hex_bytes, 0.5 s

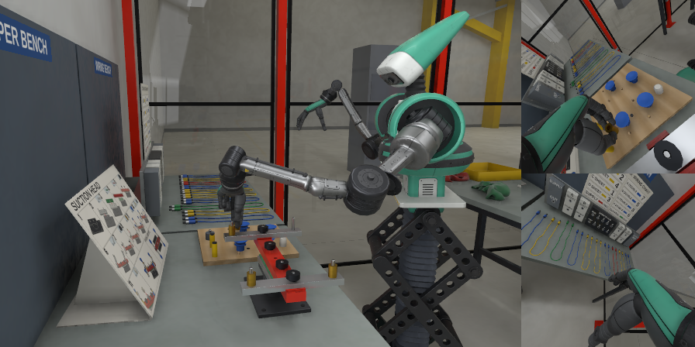R 239 159 1815, 0 100 0, -98 0 18, 96, tips 15 -12 123, 21 106 124, 4 106 125, -13 107 122, -28 104 102. L -65 362 1058, -1 100 0, 9 0 -100, 9, tips 16 -34 123, 24 -59 126, 5 -57 125, -9 -40 59, -21 -39 54. Base. Camera 463, 0 20 98, 100 -1 0

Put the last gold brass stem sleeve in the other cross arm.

800800800800800800000800800800800800800800800800800800800800800800CA09CE53281E7FC6DBFFF7FB7F37FF8008008008008008007FB7F07E17FA7ED7E6800800800
